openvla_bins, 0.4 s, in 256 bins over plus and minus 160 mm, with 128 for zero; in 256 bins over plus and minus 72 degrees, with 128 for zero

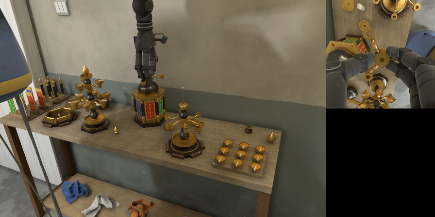R -56 -138 1084, 6 89 45, -38 44 -82, 19, tips 0 -22 176, 15 19 178, -15 20 178. Camera 643, -6 -90 -44

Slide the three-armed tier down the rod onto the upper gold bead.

171 138 83 128 133 130 7 128 128 128 128 128 128 128 128 128
